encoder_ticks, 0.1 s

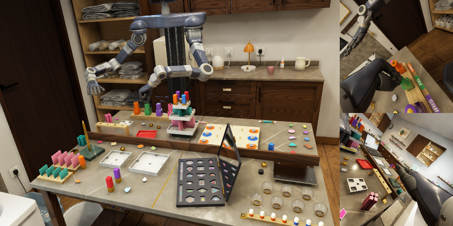R joints 71 50 -73 74 102 -51 -64, 578 -302 173, 36 30 -88, 68 56 47, 30, tips 56 103 74, 27 144 97, 4 153 102, -17 144 97, -40 123 85. L joints 25 49 -72 82 75 -70 -47, 446 -27 125, -2 -6 -100, 1 100 -6, 0, tips 15 -43 124, 24 -50 125, 6 -50 125, -10 -40 64, -21 -39 58. Torso joints 704. Base. Camera 1916 733 752, -85 -35 -40, -34 94 -9
2859,2618,1219,2890,3206,1473,1320,30,56,103,74,27,144,97,4,153,102,-17,144,97,-40,123,85,2337,2601,1228,2978,2906,1256,1514,0,15,-43,124,24,-50,125,6,-50,125,-10,-40,64,-21,-39,58,704,0,0,2048

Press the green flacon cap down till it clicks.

2852,2621,1222,2882,3209,1472,1318,30,56,103,74,27,144,97,4,153,102,-17,144,97,-40,123,85,2332,2588,1217,2955,2902,1273,1495,0,16,-57,118,22,-43,122,5,-44,122,-10,-40,61,-20,-39,55,703,0,0,2048
